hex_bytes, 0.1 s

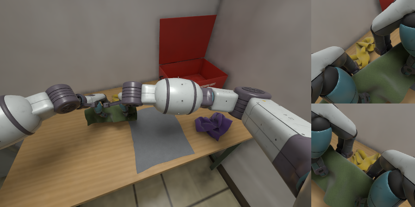R -170 508 442, -12 99 0, -32 -4 95, 15, tips 24 41 152, 29 79 154, 6 73 153. L -275 509 432, 12 99 1, -7 2 -100, 10, tips 23 -45 151, 29 -78 154, 6 -74 153. Base. Head -12 45. Camera 1422, 0 71 71, 100 0 0

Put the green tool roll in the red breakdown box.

800800800800800800FF0800800800800800800800800800800800800800800800FFF80080080080080080080080080080C7FC7F9800800
